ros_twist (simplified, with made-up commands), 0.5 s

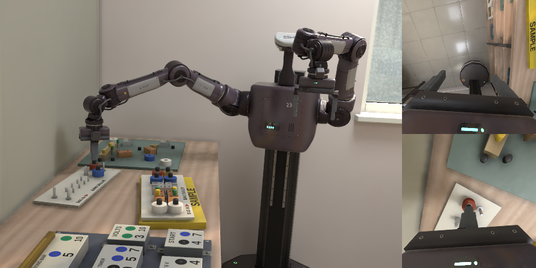R 474 -682 65, 0 0 -100, -65 76 0, 0. L 492 137 319, 0 0 -100, 0 -100 0, 110. Base. Camera 1984 174 560, -94 -26 -22, -28 96 5

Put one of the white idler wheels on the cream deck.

right_twist: {linear: {x: -0.073, y: -0.023, z: 0.075}, angular: {x: 0.00, y: 0.00, z: 0.00}}
right_gripper: {position: 0.039}
left_twist: {linear: {x: 0.000, y: 0.000, z: 0.000}, angular: {x: 0.00, y: 0.00, z: 0.00}}
left_gripper: {position: 0.110}
cmd_vel: {linear: {x: 0.000, y: 0.000}, angular: {z: 0.000}}
